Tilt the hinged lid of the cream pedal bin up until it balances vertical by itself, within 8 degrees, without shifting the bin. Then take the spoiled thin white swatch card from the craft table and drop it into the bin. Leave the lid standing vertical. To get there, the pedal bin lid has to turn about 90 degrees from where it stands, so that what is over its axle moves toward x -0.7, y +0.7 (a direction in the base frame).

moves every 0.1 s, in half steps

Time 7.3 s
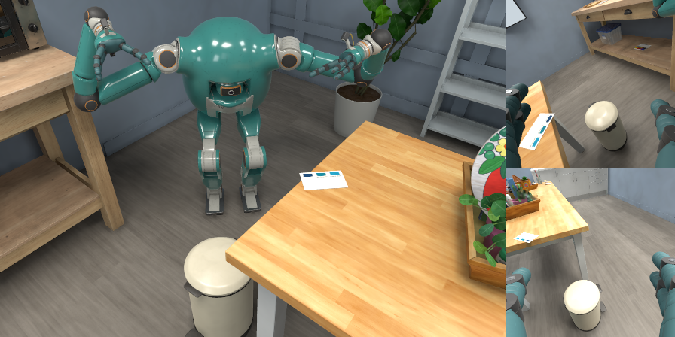C539 R403616516550536421415504448126t500425646i512574647m488574647e349666557 L557630536417531453467541585126t500575645i512426647m488426647e613667614

hold
R500506498e494504509 L500506500e496518487
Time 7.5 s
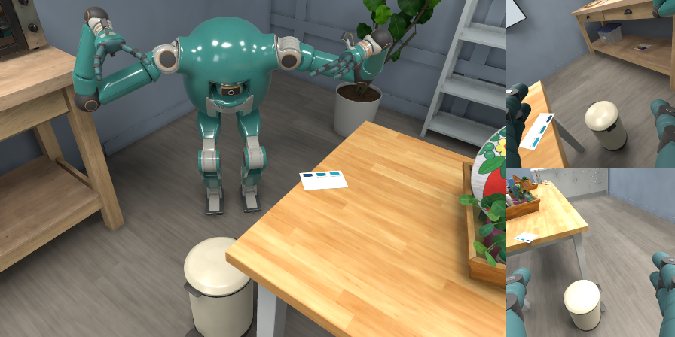C539 R403616516550536421415504448126t500425646i512574647m488574647e349666557 L557630536417531453467541585126t500575645i512426647m488426647e613667614

R500522498e485516518 L500522498e492550466
R501540496502500500500e483532519 L499540496502500500500e488576451
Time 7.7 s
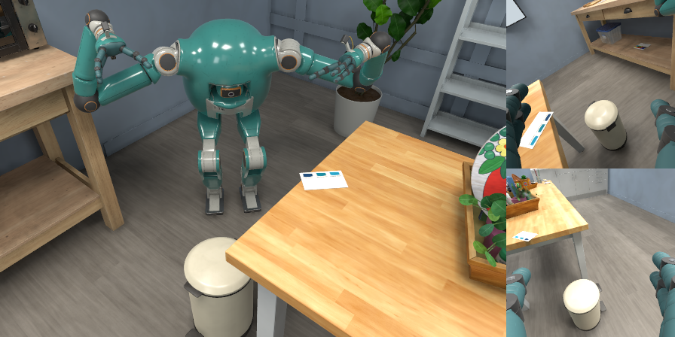C539 R403620516550536422415504448126t500425646i512574647m488574647e348668559 L557634536417531453467541585126t500575645i512426647m488426647e612672611

R501550496e485542516 L499550496e486584451
R500550500e490546512 L500550498e485580455
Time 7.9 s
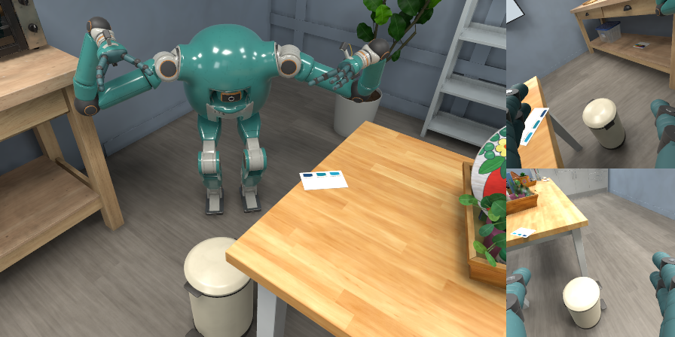C539 R403626515550537422415505448126t500425646i512574647m488574647e346673561 L557640535418532453467540585126t500575645i512426647m488426647e610681605

R500546502e490544509 L500544502e487574459
R500532502e491530503 L500532502e493558460
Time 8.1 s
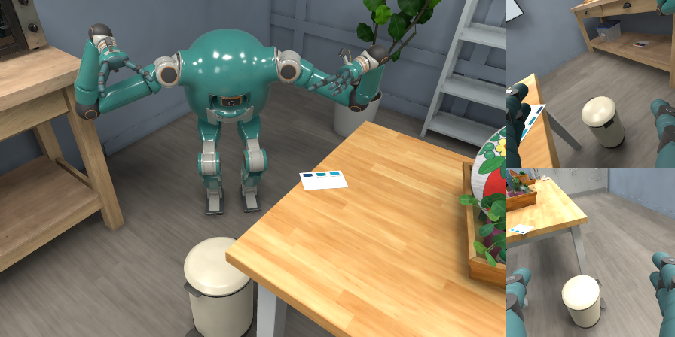C539 R403631515550537422415505448126t500425646i512574647m488574647e345678562 L557644536418532453467540585126t500575645i512426647m488426647e609689601

R499516504498500500500e490514500 L499516504498500500500e497540461
R499500504 L499500504e498518473
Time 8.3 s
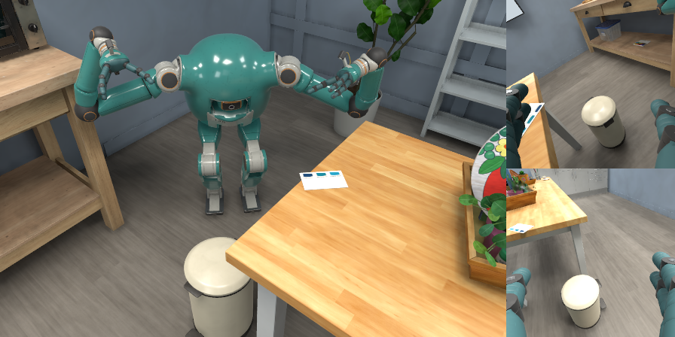C539 R403632516550536421415504448126t500425646i512574647m488574647e344680562 L557645536418531453467541585126t500575645i512426647m488426647e608694597

hold
hold
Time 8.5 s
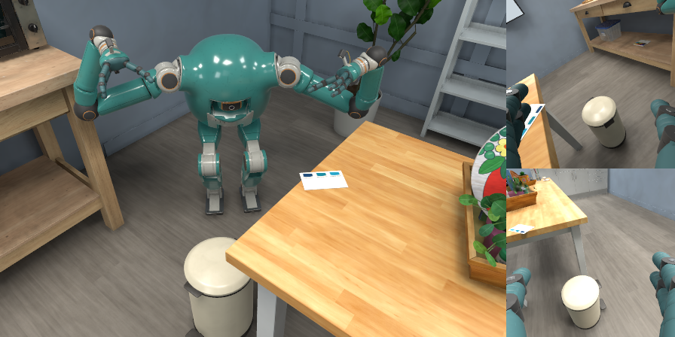C539 R403631516550536421415504448126t500425646i512574647m488574647e344679562 L557645536418531453467541585126t500575645i512426647m488426647e608694595

hold
R499506496t500501500i500499500m500499500
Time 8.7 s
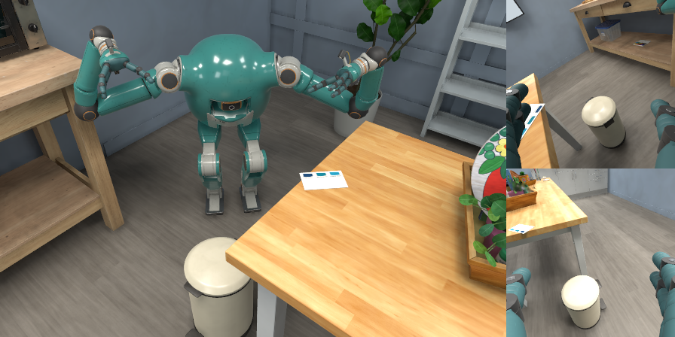C539 R403631516550536421415504448126t500425646i512574647m488574647e344679562 L557645536418531453467541585126t500575645i512426647m488426647e608694595

R496518487505502497500t500509500i500491500m500491500
R494532473507504493500t500512500i500488500m500488500
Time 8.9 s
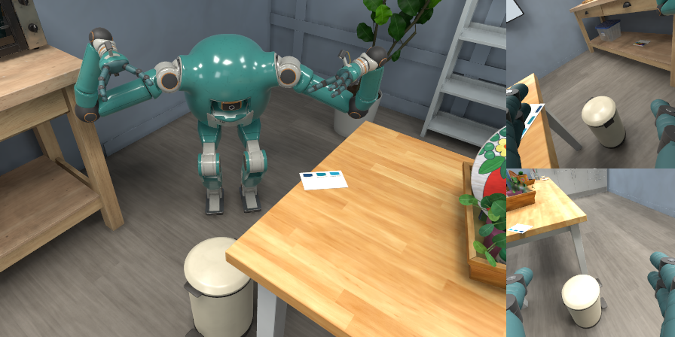C539 R402634514550537422414507449122t500430646i512568647m488568647e344681562 L557645536418531453467541585126t500575645i512426647m488426647e608694595

R492550454510508488500t500511500i500489500m500489500
R488566439515510484500t500508499i500490499m500490499
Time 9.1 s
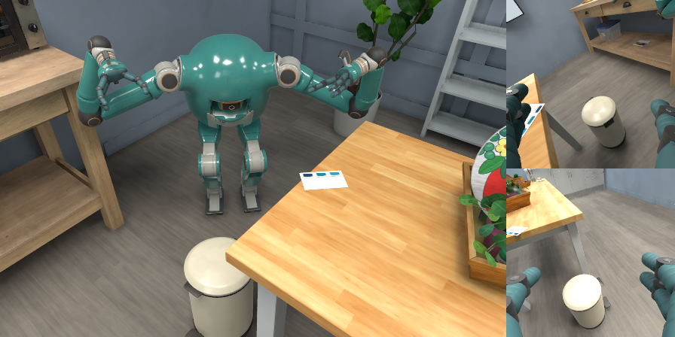C539 R401640508549538422413514452107t500437646i512561647m488561647e345686563 L557645536418531453467541585126t500575645i512426647m488426647e608694595

R487574433517510485500t500507500i500489500m500489500
R485576433515512482500t500506500i500489500m500489500
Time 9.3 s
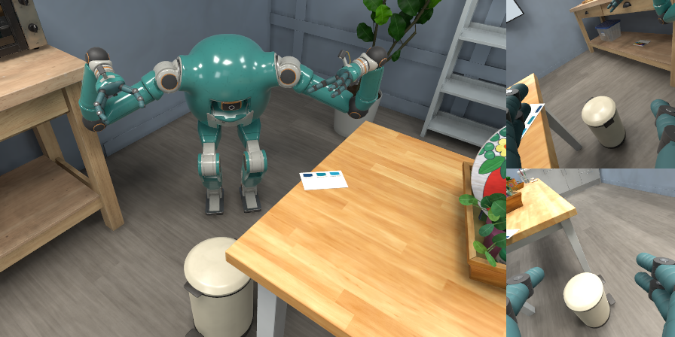C539 R400648500549540422413522457097t500441646i512555647m488555647e347693564 L557645536418531453467541585126t500575645i512426647m488426647e608694595

R485576431515512482500t500506500i500488500m500488500
R487576431517512483500t500507500i500489500m500489500
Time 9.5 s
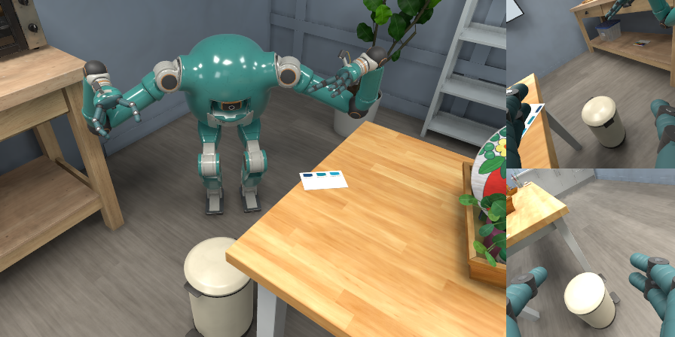C539 R398657492548541423413531462087t500445646i512548647m488548647e349699566 L557645536418531453467541585126t500575645i512426647m488426647e608694595

R491580432517512483500t500507500i500489500m500489500
R495582434515512482500t500508500i500488500m500488500e528542503
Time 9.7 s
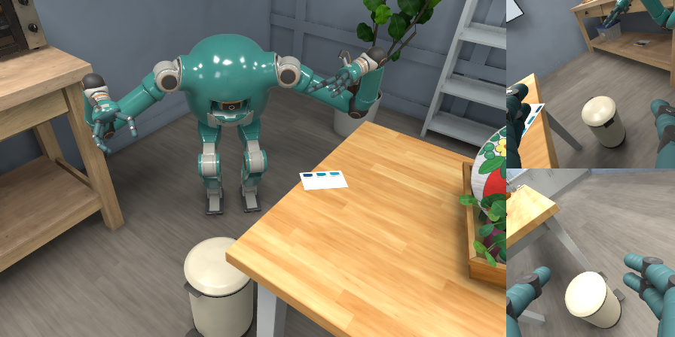C539 R397666485547543423413539468076t500449646i512542647m488542647e352703567 L557645536418531453467541585126t500575645i512426647m488426647e608694595

R501582437515512484500t500509500i500488500m500488500e531542499
R508582439515510484500t500509500i500495500m500495500
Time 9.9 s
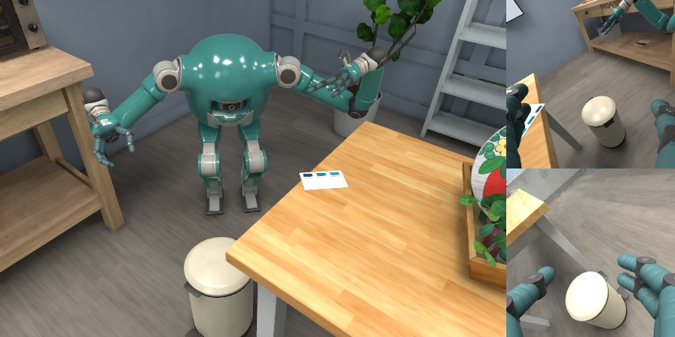C539 R397673480547545424414544473067t500452646i512537647m488537647e355708567 L557645536418531453467541585126t500575645i512426647m488426647e608694595

R512586441515510484500t500509500i500495500m500495500
R516586444515510484500t500509500i500497500m500497500
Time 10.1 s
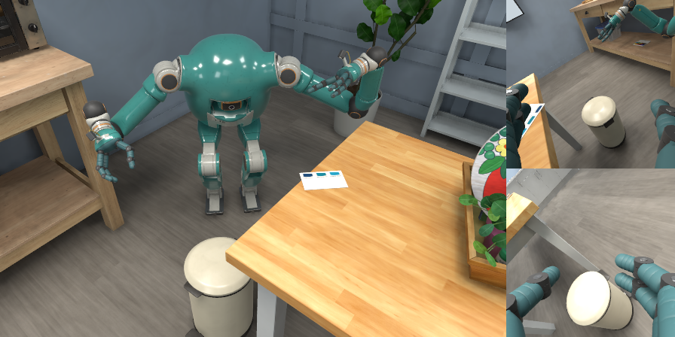C539 R399685471547547425417552480058t500459646i512534647m488534647e358711566 L557645536418531453467541585126t500575645i512426647m488426647e608694595

R521586447513510486500t500500499i500498500m500498500e538536492
R525588447513510486500t500508498i500491498m500491498e544536489
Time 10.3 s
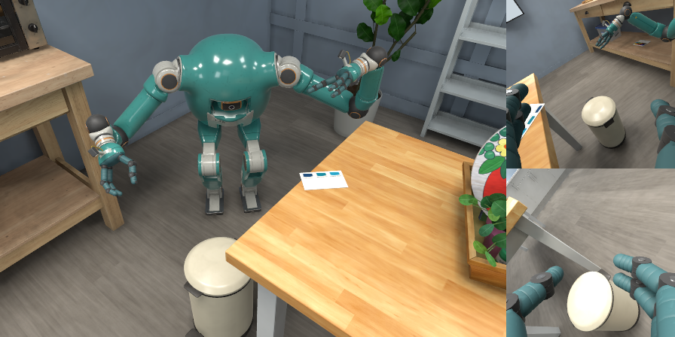C539 R401695466547548426419557486054t500461645i512532647m488532647e362715566 L557645536418531453467541585126t500575645i512426647m488426647e608694595

R529588450513510486500t500503500i500499500m500499500e544534489
R530588452512510488500t500505500e542530489
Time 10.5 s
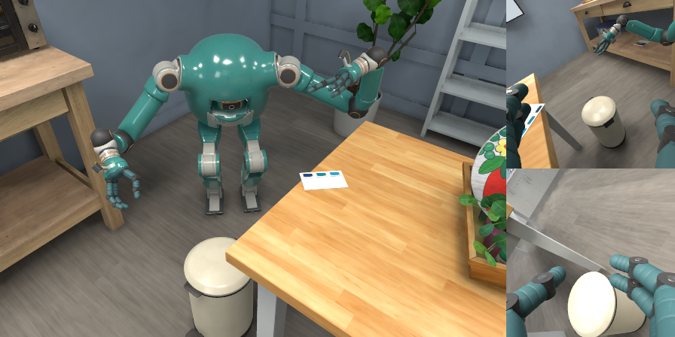C539 R405705460547549426422562492047t500465645i512529646m488529646e367719564 L557645536418531453467541585126t500575645i512426647m488426647e608694595

R534588455512508488500t500503500i500500501m500500501e545530487
R536588455512508488500t500513498i500490498m500490498e549528486
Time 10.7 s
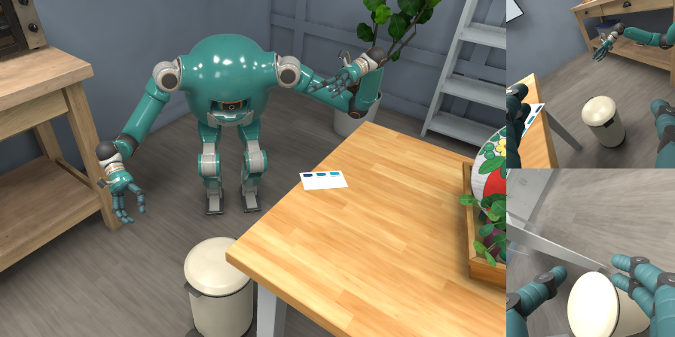C539 R408715455547550428425566497046t500467645i512530647m488530647e372722563 L557645536418531453467541585126t500575645i512426647m488426647e608694595

R538588458512508488500t500502501i500501500m500501500e549524486 L500500500
R540588458512508488500t500500501e549522484
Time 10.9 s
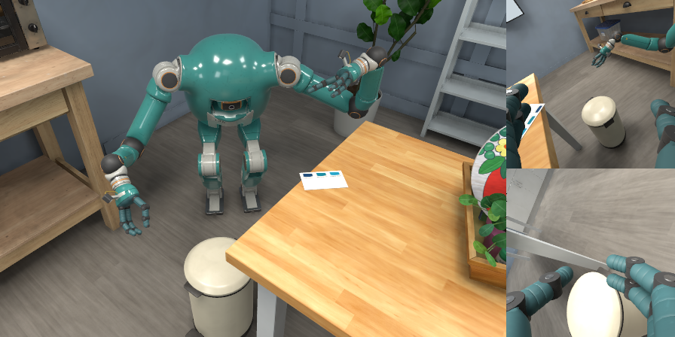C539 R412722451547551428427569501035t500473644i512525646m488525646e377725561 L557645536418531453467541585126t500575645i512426647m488426647e608694595

R542588458510508490500t500495501e552520482
R543588461510508490500e552516482
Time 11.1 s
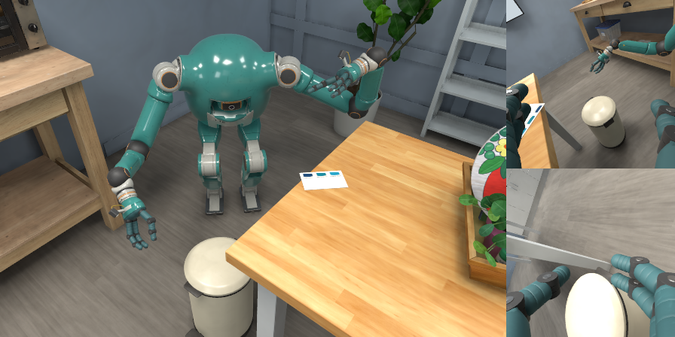C539 R417735446547552429431572507045t500469646i512530647m488530647e383727559 L557645536418531453467541585126t500575645i512426647m488426647e608695595

R543586461510508490500i500501500m500501500e552510478
R543588461512508488500e553508475
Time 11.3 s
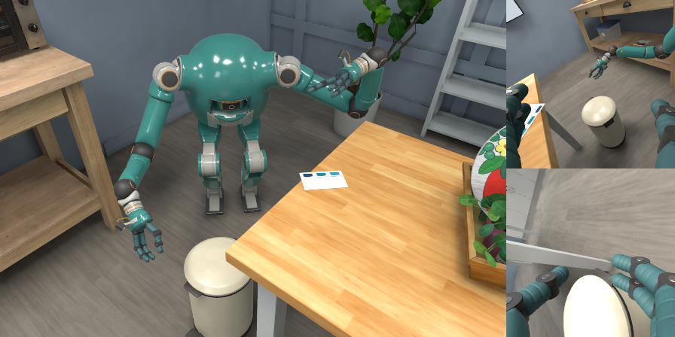C539 R422745441548553430435575512046t500468645i512531647m488531647e389728557 L557645536418531453467541585126t500575645i512426647m488426647e608694596

R543588461512508488500e552502470
R543588461510508490500e552496466
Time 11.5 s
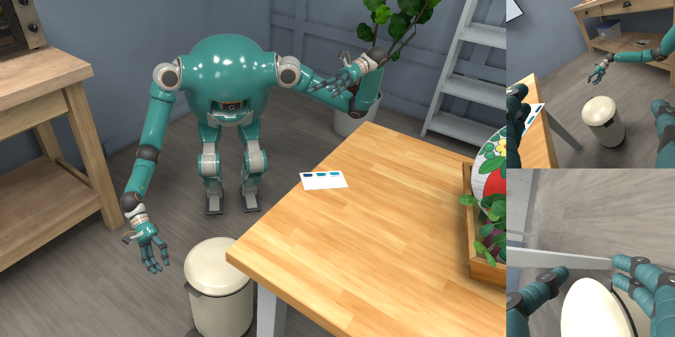C539 R427754437548554431439577517046t500468645i512531647m488531647e395729553 L557645536418531453467541585126t500575645i512426647m488426647e608695595

R543586461510508490500e553488460
R543586461512508490500e552482454
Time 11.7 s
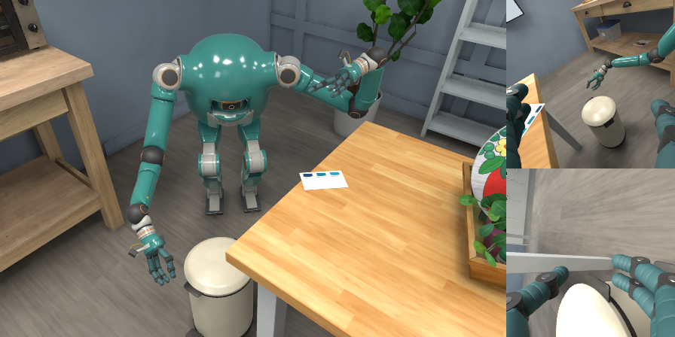C539 R432764433549555432443579522046t500468645i512531647m488531647e401727549 L557645536418531453467541585126t500575645i512426647m488426647e608694596

R536576466510506491500e545476453
R529562472507506493500e538472456
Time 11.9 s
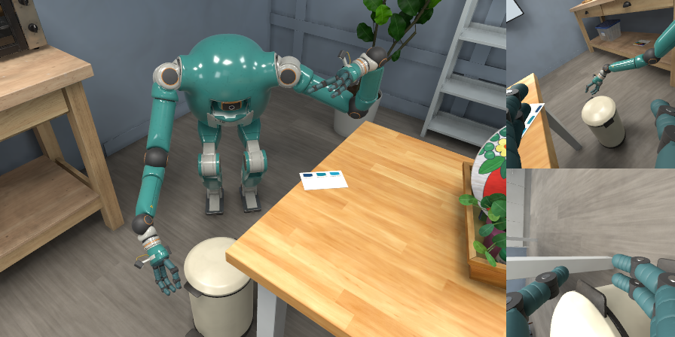C539 R435772429549555433446580526046t500468645i512531647m488531647e406725543 L557645536418531453467541585126t500575645i512426647m488426647e608695595

R517540483505504495500e526474466
R510522491504502499500
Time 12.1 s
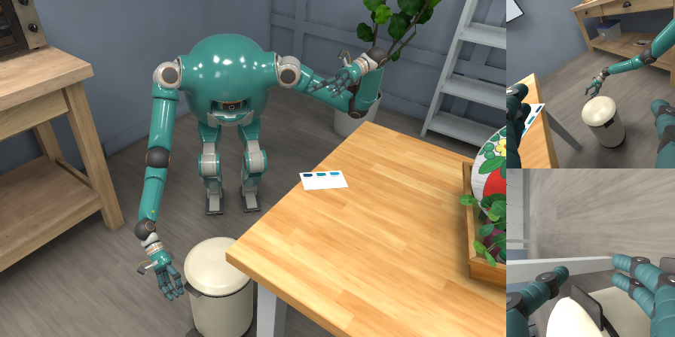C539 R437775428549555433447580528046t500468645i512531647m488531647e409722539 L557645536418531453467541585126t500575645i512426647m488426647e608694595

R505512497
hold
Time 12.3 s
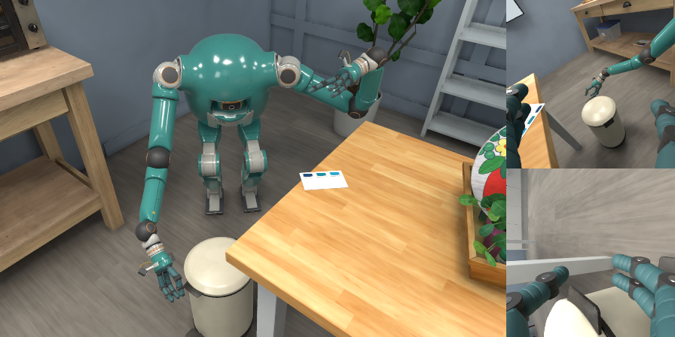C539 R437776428549556433447580528046t500468645i512531647m488531647e410721538 L557645536418531453467541585126t500575645i512426647m488426647e608694595

hold
hold
R515498507
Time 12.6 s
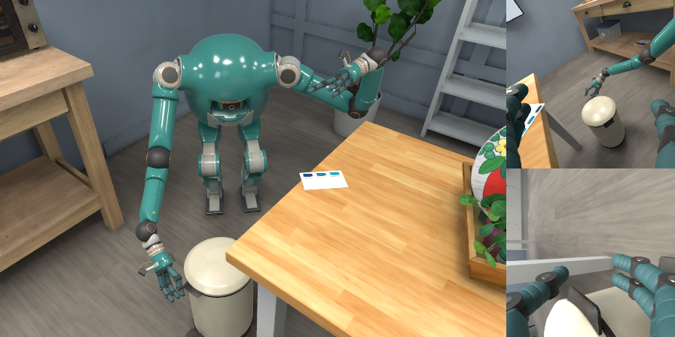C539 R437776427549556433447580528046t500468645i512531647m488531647e410721538 L557645536418531453467541585126t500575645i512426647m488426647e608694595

R530498513500502498500
R538498515
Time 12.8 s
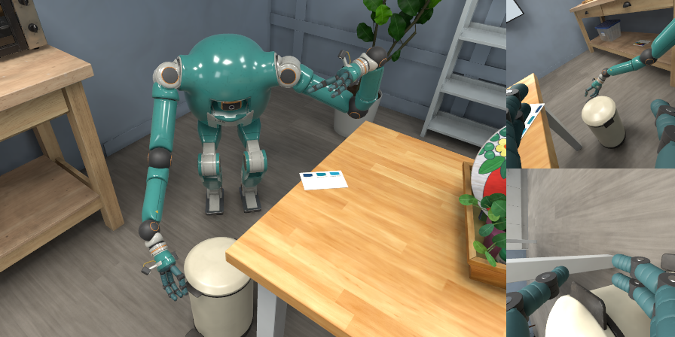C539 R440776428549556433447580529046t500468645i512531647m488531647e411722540 L557645536418531453467541585126t500575645i512426647m488426647e608695595

R534496514
R527484511
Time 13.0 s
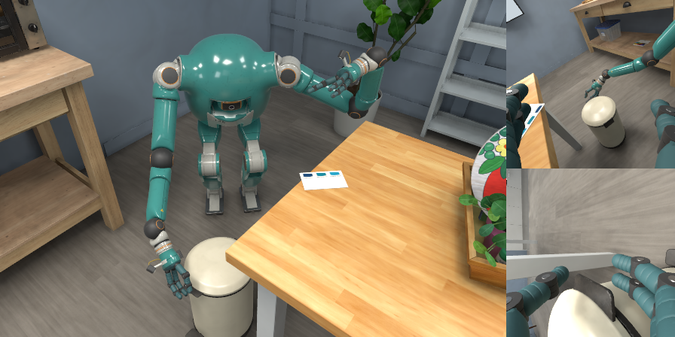C539 R445776430549556433448580529046t500468645i512531647m488531647e412724542 L557645536418531453467541585126t500575645i512426647m488426647e608695595

R513472506500498500500
R506462503502496498500
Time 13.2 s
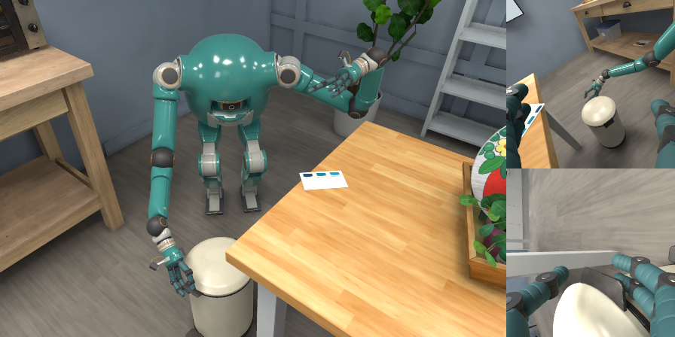C539 R446774431549556433448580529046t500468645i512531647m488531647e412725544 L557645536418531453467541585126t500575645i512426647m488426647e608695595

R502458502502496498500
R502450502502494498500e494500501
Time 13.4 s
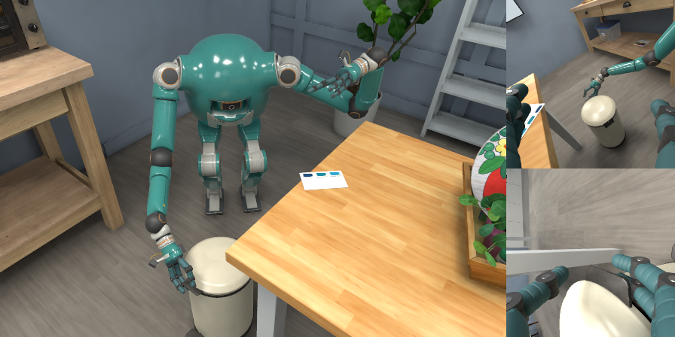C539 R447768431550556434448580529047t500468645i512531647m488532647e410725544 L557645536418531453467541585126t500575645i512426647m488426647e608695595

R505442507504494499500
R510428512504492499500
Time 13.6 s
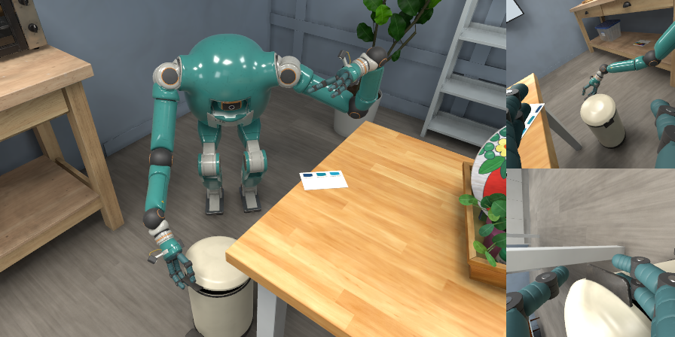C539 R448762432552557436448580529047t500468645i512531647m488533647e410725544 L557645536418531453467541585126t500575645i512426647m488426647e608695595

R515418517506490499500m500497499
R522408524508490499500
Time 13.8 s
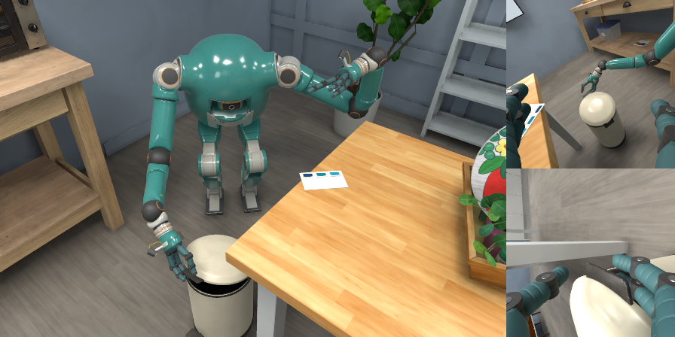C539 R449753434554558439447580529047t500468645i512531647m488533647e408725544 L557645536418531453467541585126t500575645i512426647m488426647e608695595

R527402531509490497500e495492493
R534404540509488497500e501494492
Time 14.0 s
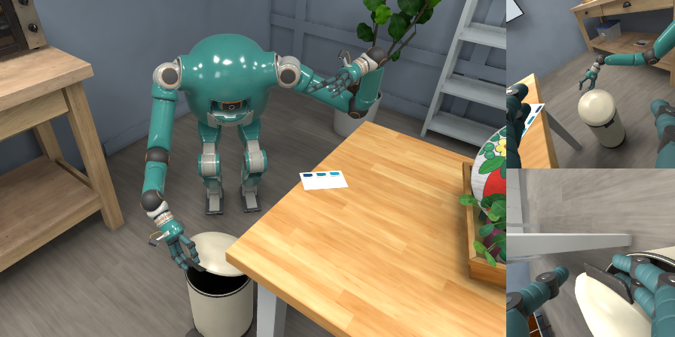C539 R452743437557560443446579529047t500468645i512531647m488532646e407724543 L557645536418531453467541585126t500575645i512426647m488426647e608694595

R539410545508488499500m500497500e502492490
R544416552508488499500e504492490
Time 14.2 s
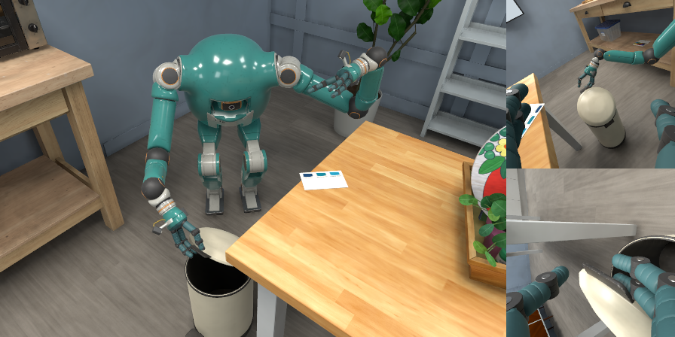C539 R457733442559561448445578529046t500468645i512531647m488532646e407723542 L557645536418531453467541585126t500575645i512426647m488426647e608695595

R549422557506486499500e508492489
R554432564508486499500e514494492
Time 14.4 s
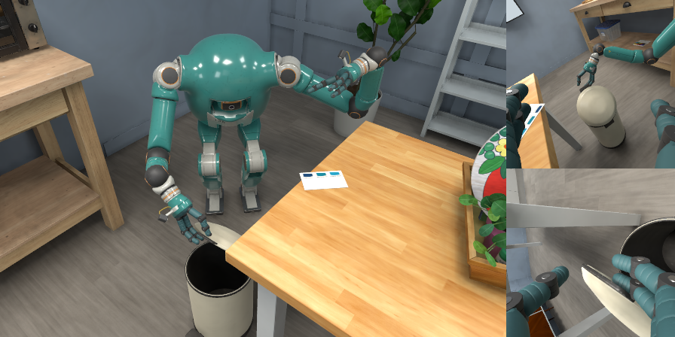C539 R461726447561562451444578529046t500468645i512531647m488531647e408723541 L557645536418531453467541585126t500575645i512426647m488426647e608694595

R556438566508488499500e519496493
R558448567508490499500
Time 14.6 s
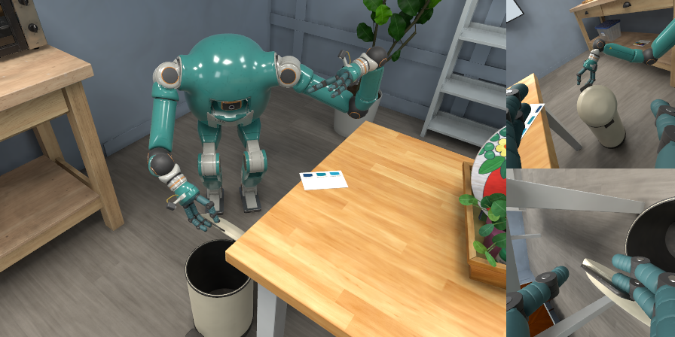C539 R468717456564564457443577528046t500468645i512531647m488531647e410722540 L557645536418531453467541585126t500575645i512426647m488426647e608694595

R558458567508490499500
R551470559506490499500
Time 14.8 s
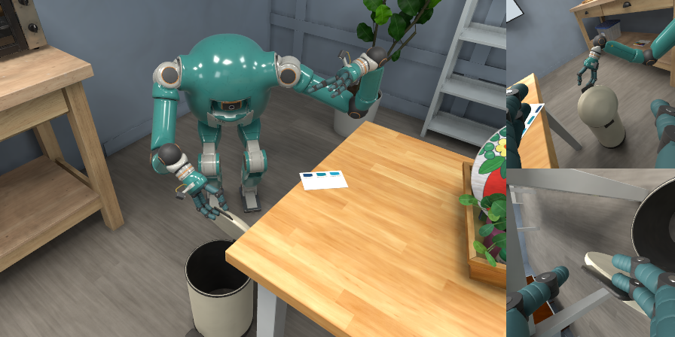C539 R475712464565565461442576528046t500468645i512531647m488531647e413722540 L557645536418531453467541585126t500575645i512426647m488426647e608695595

R542480552506492499500
R535486543504494499500
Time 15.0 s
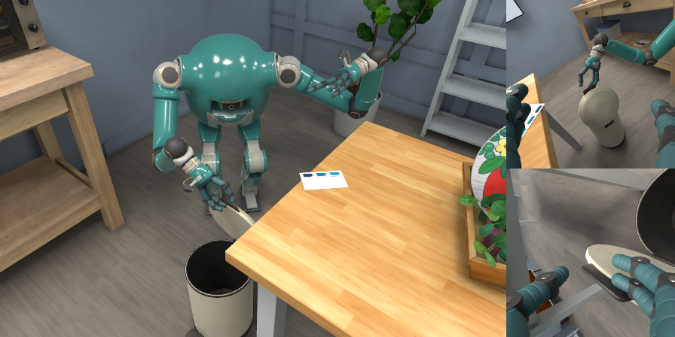C539 R478711468566565463441576528046t500468645i512531647m488530647e414722540 L557645536418531453467541585126t500575645i512426647m488426647e608695595

R530490536504494501500e522502504
R527494531504494501500
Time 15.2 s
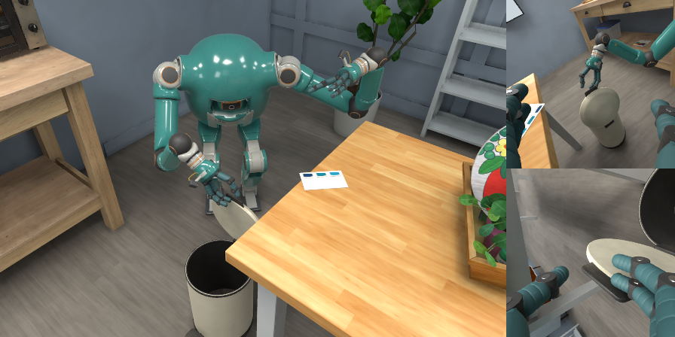C539 R483709474567566466440575528045t500468645i512531647m488530647e417723540 L557645536418531453467541585126t500575645i512426647m488426647e608694596

R522496526
R519498521502498500500m500501500
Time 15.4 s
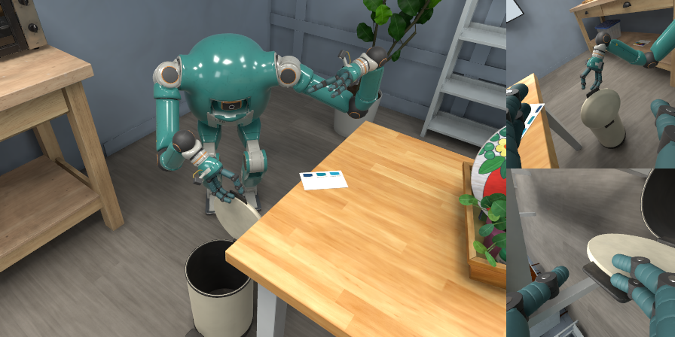C539 R485709477568566468440575528045t500468645i512531647m488529647e418723541 L557645536418531453467541585126t500575645i512426647m488426647e608694596

R517498519502496500500
R512498512
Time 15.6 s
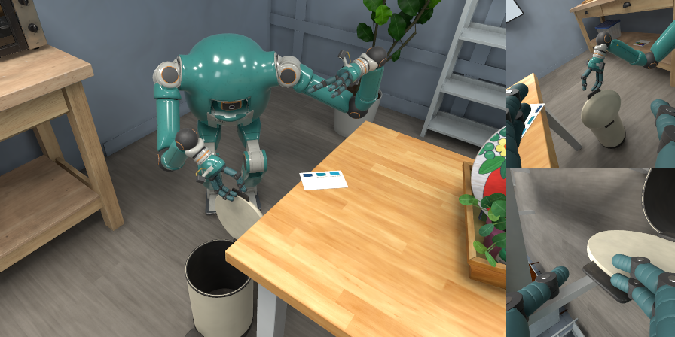C539 R488708479568567469439574527046t500468645i512531647m488530647e419723541 L557645536418531453467541585126t500575645i512426647m488426647e608694596

Rm500501500
hold
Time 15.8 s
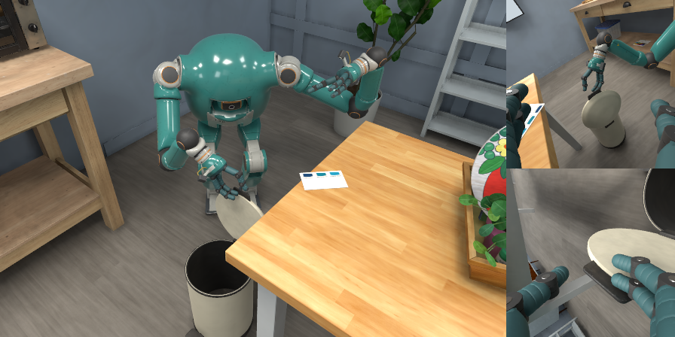C539 R488708479568567469439575527046t500468645i512531647m488530647e419723541 L557645536418531453467541585126t500575645i512426647m488426647e608694596

hold
R496494497t500505500i500495500m500495500 L501500494502494500500t500492500i500509500m500509500
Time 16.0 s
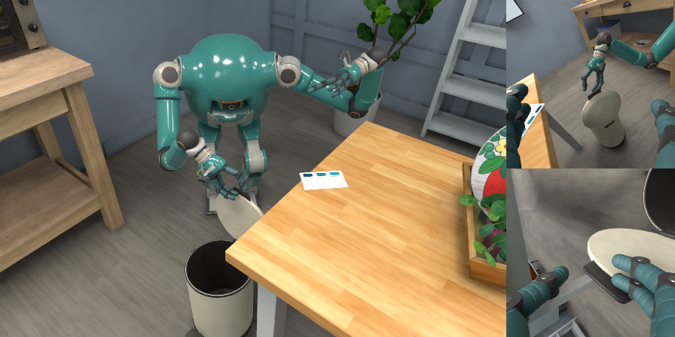C539 R488708479568567469439575527046t500468645i512531647m488531647e419723541 L557645536418531453467541585126t500575645i512426647m488426647e608694596

R493486493498502498500 L502500486506488501500t500488500i500512500m500512500
R490480488499502496500t500505500i500495500 L502502476508480499500t500489500i500511500m500511500
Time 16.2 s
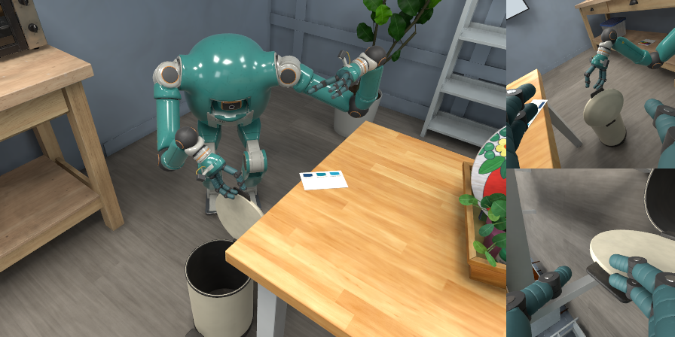C539 R487706478568566468440575527038t500472645i512527647m488527647e419723540 L557645534421532449462539584114t500566646i512436647m488436647e608694596

R488476488499500496500t500504499i500497499m500497499 L501502468513474498500t500491499i500511499m500511499
R488472486497500493500t500512497i500491498m500491498 L502500464512470500500t500493500i500511500m500511500
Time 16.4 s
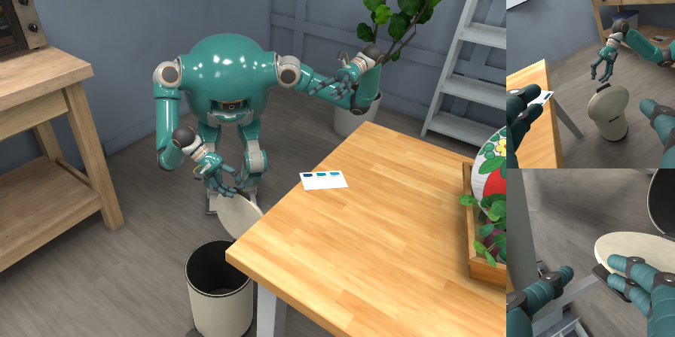C539 R486703477570564468442577527035t500474645i512525646m488525646e419721539 L558645530427536442453535581103t500561646i512441647m488441647e610691597

R489466482497500493500t500504499i500497499m500497499 L504500462512468500500t500494500i500511500m500511500
R495462481495502491500t500509498i500493499m500493499e508490487 L505502460514468500500t500494500i500512500m500512500
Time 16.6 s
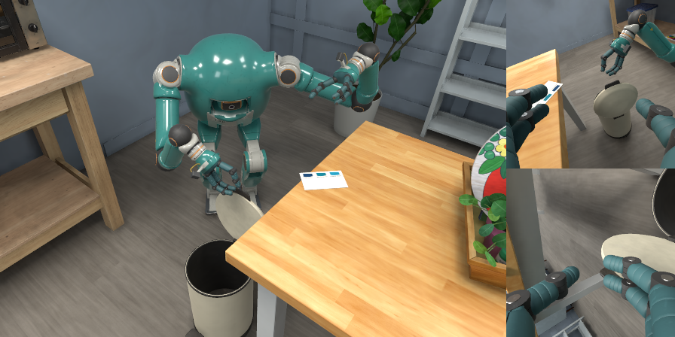C539 R485700475571562467443578526025t500479644i512521645m488521645e418720537 L558645526432538437446532578095t500558646i512446647m488446647e611688598

R507460483494502487500t500494502i500504501m500504501e515494492 L503502460514468500500t500493500i500512500m500512500
R520464487492502485500e519496497 L503502460514466498500t500493500i500512500m500512500
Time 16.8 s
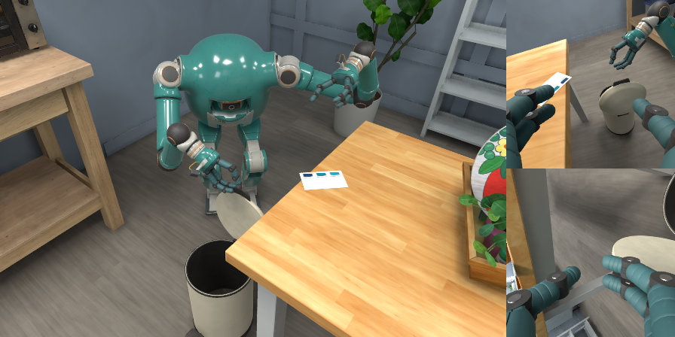C539 R486696473574558466447581525023t500481644i512520645m488520645e420719536 L559646522440541431437528572085t500555646i512453647m488453647e613684599

R530468491492502485500e522498500 L505500460514466498500t500492500i500512500m500512500
R538474494492502486500e526500502 L505502460514468500500t500491500i500512500m500512500
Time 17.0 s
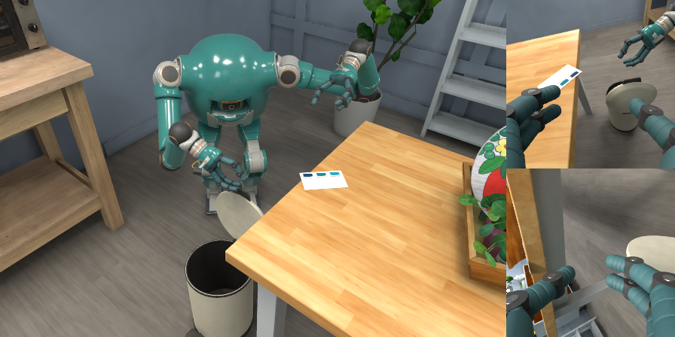C539 R490691472577552463453586522033t500474646i512525646m488524646e422719536 L559646516452547426426523563071t500549646i512462647m488462647e614678600

R539476495492502486500t500499500e528502505 L503504458512468500500t500491500i500512500m500512500
R541478495494502485500 L503504456512466500500t500491500i500512500m500512500
